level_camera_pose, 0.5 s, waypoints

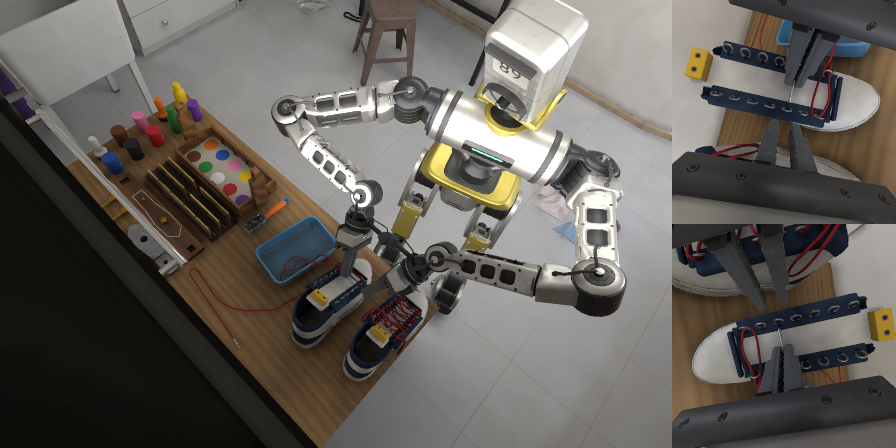R 75 967 404, -18 77 -62, -53 -60 -60, 3. L 131 966 355, -69 72 -12, 53 60 60, 15. Base. Camera 1859, 5 87 49, 100 -5 0
R519742351482577438447440440003 L533741339431572488553560560015 B500500500

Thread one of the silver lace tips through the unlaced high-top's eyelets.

R523743346482577438447440440000 L529745338431571489553560560015
